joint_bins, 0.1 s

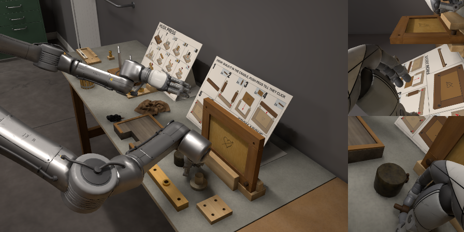R joints 38 47 -43 77 80 -49 -12, 701 -296 18, -13 19 -97, 82 57 0, 3, tips 17 36 122, 19 64 123, 7 47 72, -11 45 64. L joints 54 24 -64 64 11 7 -6, 831 -45 173, 83 -30 -46, 12 92 -37, 54, tips 13 -16 134, 25 -85 135, 6 -86 135, -11 -87 131. Torso joints 830. Base. Camera 212 -1024 791, 43 73 -53, 86 -51 0

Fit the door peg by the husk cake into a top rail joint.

129 133 126 134 129 128 133 0 128 128 128 128 128 128 128 128 128 128 128 128 128 128 128 128 128 128 128 132 128 128 128 128 128 128 128 128 128 128 128 128 128 128 128 128
